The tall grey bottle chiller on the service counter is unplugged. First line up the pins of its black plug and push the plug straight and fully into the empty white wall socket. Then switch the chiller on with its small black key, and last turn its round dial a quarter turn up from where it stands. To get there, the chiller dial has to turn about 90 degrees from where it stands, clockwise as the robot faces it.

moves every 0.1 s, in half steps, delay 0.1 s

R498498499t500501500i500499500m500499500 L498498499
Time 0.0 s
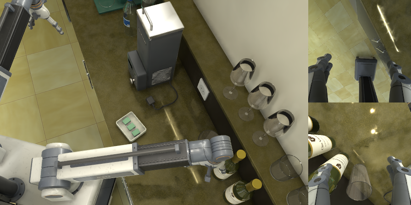C564 R563770311500600499403500525126t500425646i512574647m488574647e538715309 L386767477500600501597500475126t500575645i512426647m488426647e379712452

R495496502t500509500i500491500m500491500
R489494506501496498500t500512500i500488500m500488500
R480490515501494494500t500511500i500489500m500489500
R468488527502490492500t500508499i500490499m500490499
R456486541502486492500t500507500i500489500m500489500
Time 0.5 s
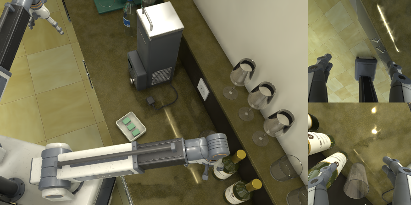C564 R558769316504600500402504519102t500439646i512558647m488558647e532715312 L386767477500600501597500475126t500575645i512426647m488426647e379712452

R446488554502484492500t500506500i500489500m500489500
R442490563502482490500t500506500i500488500m500488500
R438494571502482490500t500507500i500489500m500489500
R439498575500482491500t500508500i500489500m500489500
R441502579499482493500t500508500i500490500m500490500
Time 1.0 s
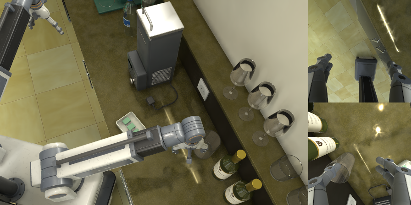C564 R545768332512599502401512505078t500448646i512543647m488543647e514715324 L386767477500600501597500474126t500575645i512426647m488426647e379712452

R444506582500482496500t500508500i500495500m500495500
R446510583499482497500t500509500i500496500m500496500
R447514581499484497500t500509500
R449516582499484497500t500498500
R450518583498482499500t500505499i500493499m500493499
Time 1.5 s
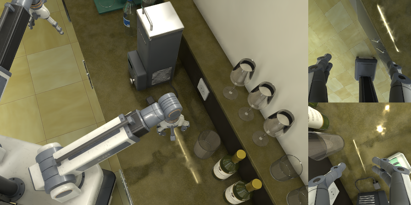C564 R530771354515599502402516489061t500459646i512537647m488537647e500718341 L386768477500600501597500475126t500575645i512426647m488426647e379712452

R452520584498482499500t500504500i500499500m500499500
R456522585497482501500t500507499i500497499m500497499
R457522583497482501500t500512498i500494499m500494499
R459524583496482503500t500501500i500502500m500502500
R463528580498482504500
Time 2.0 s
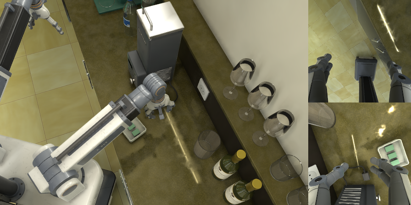C564 R519777376515599501405515473046t500468644i512531646m488531646e491723359 L386768477500600501597500475126t500575645i512426647m488426647e379712452

R466530577497480505500t500495501
R471530572497478507500
R477530564496478509500
R485530555495478511500
R491526542495480511500
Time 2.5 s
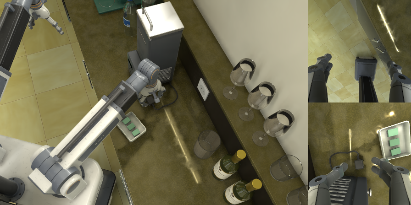C564 R512786395508600499411506454055t500463645i512536646m488536646e491729376 L386768477500600501597500475126t500575645i512426647m488426647e379712452

R495520529496484509500
R497514516498488508500
R500508509500492504500
R501504503499496502500
hold
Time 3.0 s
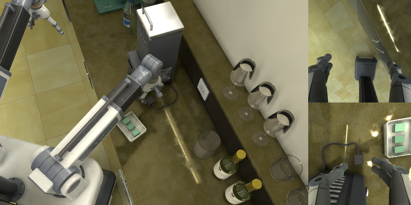C564 R511790400502600497416500446055t500463645i512536646m488536646e494732382 L386768477500600500597500475126t500575645i512426647m488426647e379712452

hold
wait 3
R499494497
hold
hold
Rt500501500i500499500m500499500
